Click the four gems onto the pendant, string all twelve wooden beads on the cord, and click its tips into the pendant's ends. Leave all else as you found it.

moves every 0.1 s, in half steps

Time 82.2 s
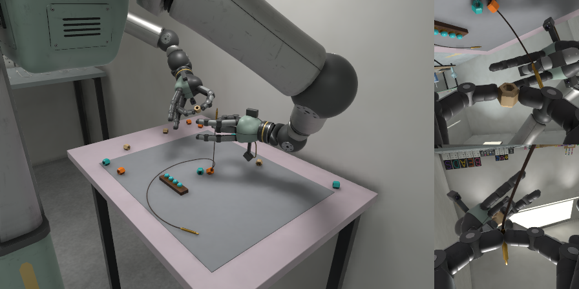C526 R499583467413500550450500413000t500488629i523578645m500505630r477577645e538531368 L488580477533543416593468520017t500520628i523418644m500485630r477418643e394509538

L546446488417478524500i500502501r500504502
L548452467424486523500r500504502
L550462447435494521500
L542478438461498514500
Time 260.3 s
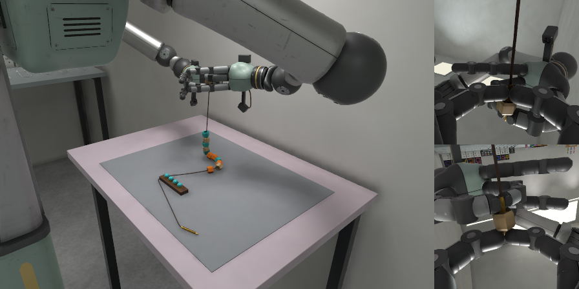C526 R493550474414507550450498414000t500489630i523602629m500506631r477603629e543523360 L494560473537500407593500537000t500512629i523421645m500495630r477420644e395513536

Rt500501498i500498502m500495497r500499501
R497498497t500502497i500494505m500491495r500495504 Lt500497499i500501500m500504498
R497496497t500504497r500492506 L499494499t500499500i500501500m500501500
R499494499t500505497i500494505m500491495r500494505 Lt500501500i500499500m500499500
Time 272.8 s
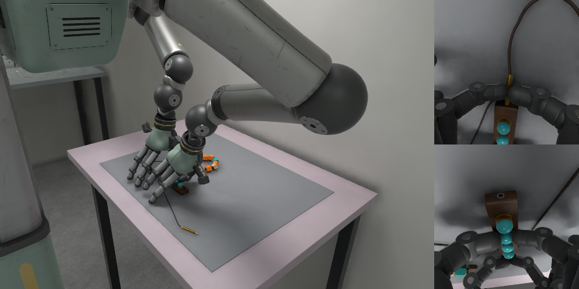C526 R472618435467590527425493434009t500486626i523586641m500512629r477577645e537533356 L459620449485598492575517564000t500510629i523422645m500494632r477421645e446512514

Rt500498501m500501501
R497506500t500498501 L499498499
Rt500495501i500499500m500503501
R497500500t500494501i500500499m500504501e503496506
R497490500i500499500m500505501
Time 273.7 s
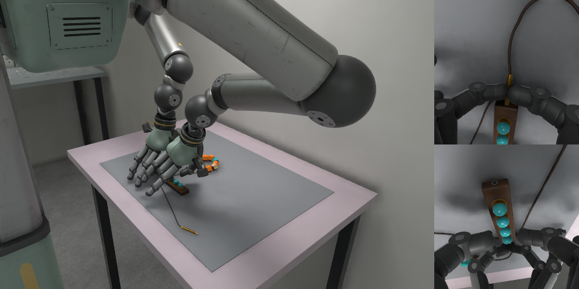C526 R473611432469591527419489443021t500479627i523592638m500518630r477585642e539529354 L459620449485598491575517564000t500510629i523422645m500494632r477421645e446512514

R511484444468580510500i500505496r500516490 L488498511
R511494450468584510500i500504496r500510493 L479498522
R511500455470586508500t500500501r500507495e502494482 L475498526
R509500459473586506500i500505496 L475498526
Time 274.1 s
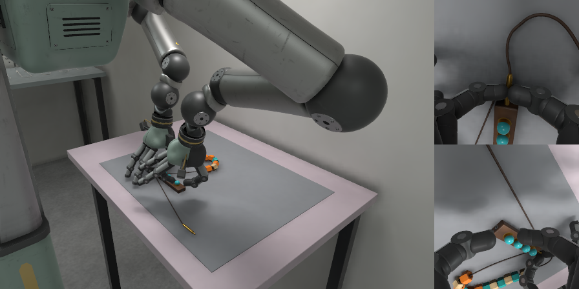C526 R476610421477595522403475504020t500480628i523594636m500518630r477601631e538528348 L456620453485598491575517564000t500510629i523422645m500494632r477421645e443511518

R508500461476586506500 L484498515
R508500461477586504500r500502498
R509500459477590504500i500504497 L499500499
R508500461481588503500i500504497
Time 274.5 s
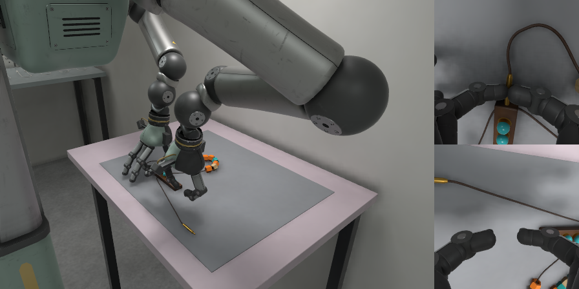C526 R478610412486598517428478566020t500480629i523598633m500518630r477601631e537529345 L454620455485598491575517564000t500510629i523422645m500494632r477421645e441511520

R510500464483588502500i500504496r500503497e499500499
R512500465484588501500i500503497e501498504
R512500462486590499500i500504496e499500501
R511500458487588498500i500504496e505492506
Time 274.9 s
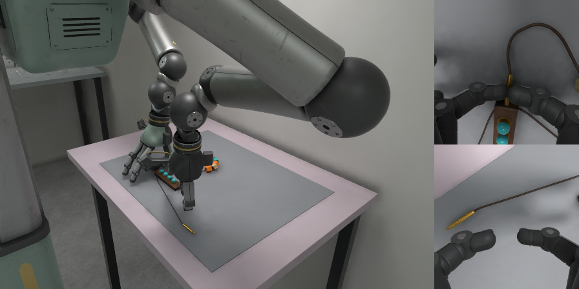C526 R482610404494599512486487598020t500480629i523599632m500518630r477601631e537529343 L454620455485598491575517564000t500510629i523422645m500494632r477421645e441511520

R510500454489584497500e516480512
R510500451493578495500e513478502
R508500452496566496500
R505500458497550497500 L497498500
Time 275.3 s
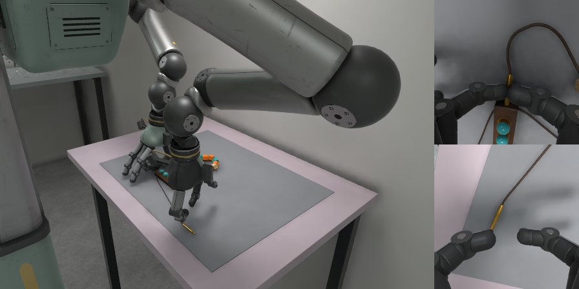C526 R484610394502600507541492591020t500480629i523599632m500518630r477601631e539525342 L454620455485598491575517564000t500510629i523422645m500494632r477421645e441511519

R501500475497526497500
R499500490
hold
R499500501500500500500
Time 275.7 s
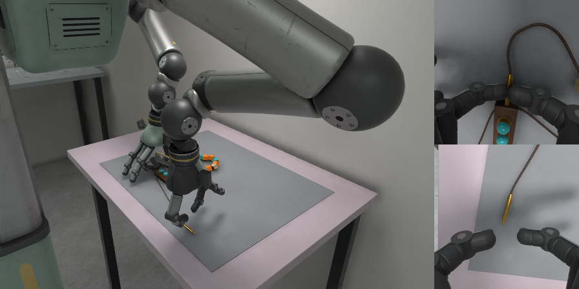C526 R485610390504600506552493585020t500480629i523599632m500518630r477601631e538525340 L454620455485598492575517564000t500510629i523422645m500494632r477421645e441511520

hold
hold
R494502503500510500500t500502500i500504497m500499500r500502498
R491506508500518500500t500502499m500497499
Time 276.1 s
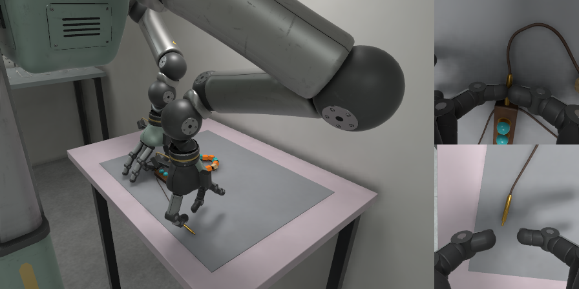C526 R485611390504600506554493584020t500480629i523599632m500518630r477600631e538525340 L454620455485598492575517564000t500510629i523422645m500494632r477421645e441511520

R491508511500522500500t500508496i500501499m500488494r500499500
R491508511500522500500t500502500i500501498m500499501r500503498e503508530
R492508510500522500500t500505498i500499501m500493497r500502498e505506533
R491508511500522500500t500498502i500502498m500504503e492520515
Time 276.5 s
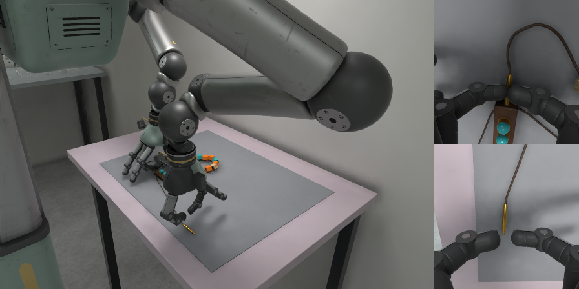C526 R483613393505600505568493573009t500485628i523601630m500512628r477599633e538527346 L454620455485598491575517564000t500510629i523422645m500494632r477421645e441511520

R491510508500522500500m500504502r500504496e462548478
R494518503500516500500r500503498e461538465
R496528496i500503497
R499528499r500504496
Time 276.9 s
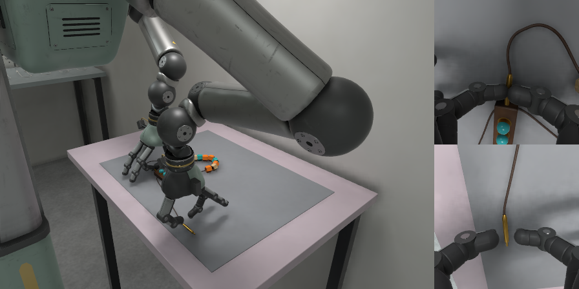C526 R482617393505600504575494565014t500483629i523599632m500515630r477600632e532534341 L454620455485598492575517564000t500510629i523422645m500494632r477421645e441511520

R499526501i500504496
R499516501i500504496r500502498
hold
hold
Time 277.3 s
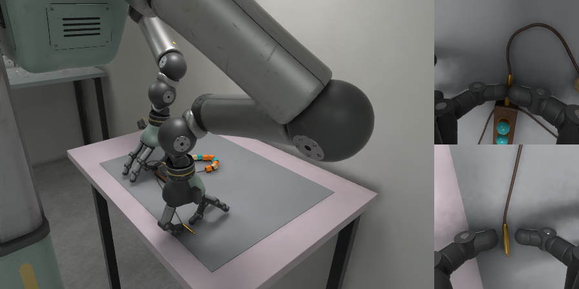C526 R483621394505600505575493565015t500483629i523600631m500515630r477603629e531534338 L454620455485598491575517564000t500510629i523422645m500494632r477421645e441511520

hold
hold
R497502500t500503500i500502498m500498500
R496504501t500505500m500495500
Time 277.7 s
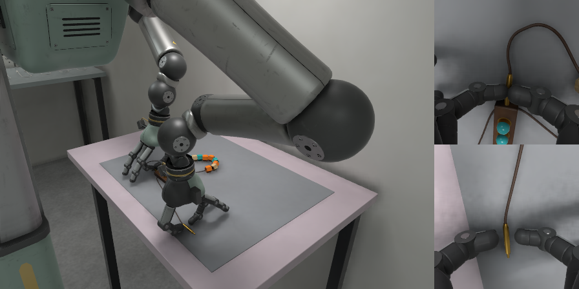C526 R482621394505600505575493565013t500484629i523600632m500515630r477603629e531534338 L454620455485598491575517564000t500510629i523422645m500494632r477421645e441511520

hold
R499502501t500504500i500503497m500495500
Rm500495500
Rt500503501m500495500
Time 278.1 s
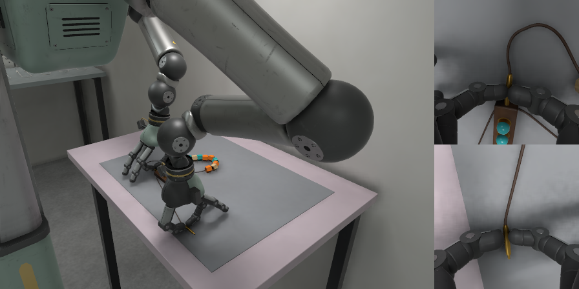C526 R482621394505600505575493565003t500488628i523599632m500509630r477603629e531534338 L454620455485598491575517564000t500510629i523422645m500494632r477421645e441511520

Rt500503501m500495500
Rt500498501m500499500
Rt500500499i500503497m500497498r500499501
Rt500501498i500501499m500495496r500495504
Rt500502499i500499501m500496497r500494505
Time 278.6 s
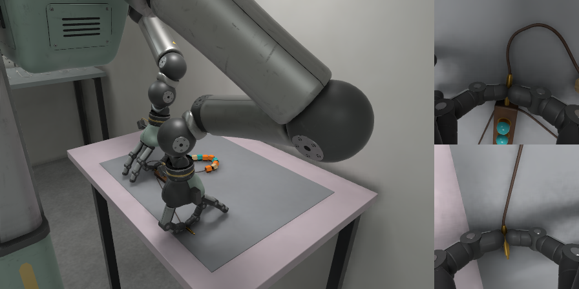C526 R482621394505600505575493565000t500489628i523598633m500507630r477600631e531534338 L454620455485598491575517564000t500510629i523422645m500494632r477421645e441511520

R499498499i500498501m500496498r500494505
R497490500i500499501r500494504
R499478501t500503499i500498501r500494505
R497468503i500495503m500495498r500493504e511498530
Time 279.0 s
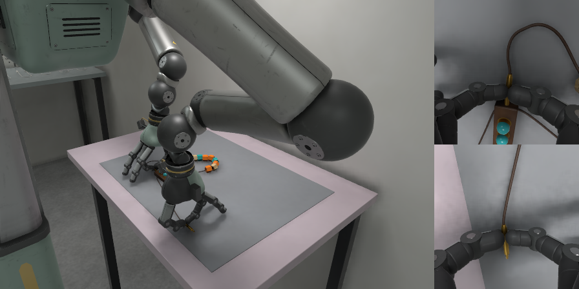C526 R482618394505600505575493565000t500489628i523595635m500507630r477593637e531534339 L454620455485598492575517564000t500510629i523422645m500494632r477421645e441511520

R499464501t500504498i500495504m500494497r500493504e507504526
R499474499t500505498i500493504m500493496r500493504e499504514
R499486499i500493504r500494503
Ri500495503m500492496r500495503
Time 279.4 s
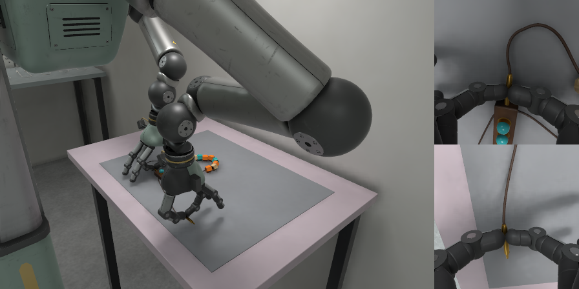C526 R483614394505600505575493565000t500489629i523587641m500507630r477584641e532535342 L454620455485598492575517564000t500510629i523422645m500494632r477421645e441510520

Ri500493504r500495503
Rr500495503
hold
hold
Rt500505497i500498501r500498501
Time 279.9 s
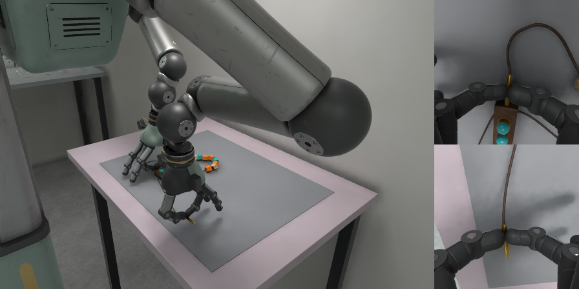C526 R483614394505600505575493565000t500489629i523580644m500506631r477579645e533535342 L454620455485598491575517564000t500510629i523422645m500494632r477421645e441511520

hold
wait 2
R508488515500484500500t500510493i500502498m500484489r500504498e524480530 L497500500t500486490m500522482
R517478528497466500500i500506497r500507496e544462558 L497502500t500501500m500501500
R517480533496444501500t500512492i500508496m500482488r500509495e547448568 L499500501m500500501
